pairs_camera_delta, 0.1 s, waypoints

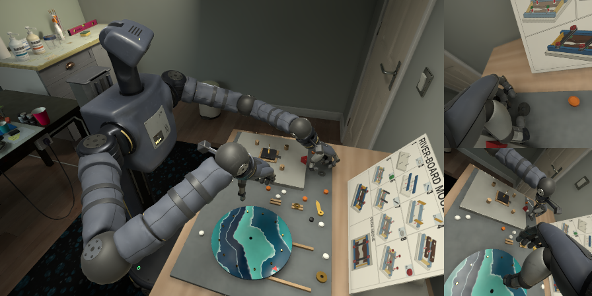R 84 113 730, 5 77 64, 62 -53 58, 69, tips 15 4 125, 21 89 126, 4 89 125, -13 89 121, -28 91 108. L 389 85 980, 7 83 56, -98 16 -12, 25, tips 16 -19 107, 16 -74 107, 6 -44 75, -10 -40 66, -21 -39 59. Base. Camera 742, -5 -77 -64

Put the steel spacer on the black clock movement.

R: position x=+0 y=+0 z=+0 rotation rx=+0.0 ry=+0.2 rz=+0.1 grip=+1 thumb thumb_x=+0 thumb_y=-1 thumb_z=+0 index index_x=+0 index_y=+0 index_z=+0 middle middle_x=+0 middle_y=+0 middle_z=+0 ring ring_x=+0 ring_y=+0 ring_z=+0 little little_x=+0 little_y=-1 little_z=+0 | L: position x=+1 y=+17 z=+14 grip=+1 thumb thumb_x=+0 thumb_y=+0 thumb_z=+0 index index_x=+0 index_y=+0 index_z=+1 middle middle_x=+0 middle_y=+0 middle_z=+1 ring ring_x=+0 ring_y=+0 ring_z=+1 little little_x=+0 little_y=+0 little_z=+1 | base forward=+0 left=+0 turn_left=+0.0
